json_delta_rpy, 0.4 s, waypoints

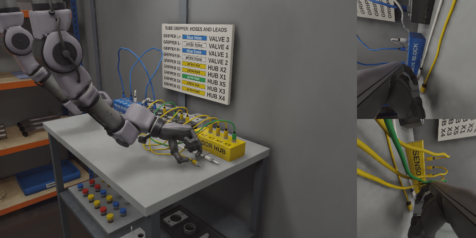R 386 -337 904, 2 -75 -66, 98 -12 17, 16, tips 16 24 108, 23 68 109, 5 44 75, -11 40 66, -27 38 59. L 392 322 904, 2 75 -66, -98 -12 -17, 16, tips 16 -24 108, 23 -67 109, 5 -43 75, -11 -40 66, -27 -38 59. Base. Camera -179 -915 1309, 62 72 -32, 76 -65 1

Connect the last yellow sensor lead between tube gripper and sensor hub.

{"right": {"position": {"x": 9.0, "y": -2.3, "z": -1.1}, "rotation": {"roll": -0.3, "pitch": -3.3, "yaw": -1.6}, "grip": 0.12, "thumb": {"thumb_x": 0.1, "thumb_y": 2.7, "thumb_z": -0.3}, "index": {"index_x": -0.1, "index_y": -2.6, "index_z": -0.3}, "middle": {"middle_x": 0.0, "middle_y": -0.8, "middle_z": -0.9}, "ring": {"ring_x": 0.0, "ring_y": 0.0, "ring_z": 0.7}, "little": {"little_x": 0.0, "little_y": -0.5, "little_z": 0.3}}, "left": {"position": {"x": 8.5, "y": 0.9, "z": -1.2}, "rotation": {"roll": 0.5, "pitch": -3.1, "yaw": 1.7}, "grip": 0.12, "thumb": {"thumb_x": 0.0, "thumb_y": -2.7, "thumb_z": -0.5}, "index": {"index_x": -0.1, "index_y": 2.5, "index_z": -0.2}, "middle": {"middle_x": 0.0, "middle_y": 0.0, "middle_z": -1.1}, "ring": {"ring_x": 0.0, "ring_y": -1.0, "ring_z": -0.8}, "little": {"little_x": -0.3, "little_y": -0.3, "little_z": -0.5}}}
